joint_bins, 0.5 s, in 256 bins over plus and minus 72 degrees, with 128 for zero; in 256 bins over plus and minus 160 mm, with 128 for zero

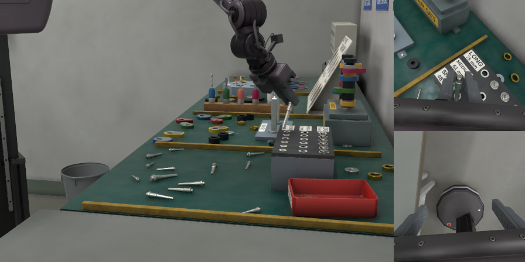R joints -8 1 -2 112 3 -104 24, 404 -215 1004, 0 0 -100, -41 -91 0, 110. L joints 34 92 -63 92 -60 -43 5, 342 690 1076, 2 69 -73, 99 6 9, 17. Torso joints 944. Base. Camera 1348 -226 1311, -83 51 -23, 53 85 -1

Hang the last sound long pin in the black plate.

128 128 128 128 128 128 128 255 136 102 127 99 146 88 96 0 128 128 128 128
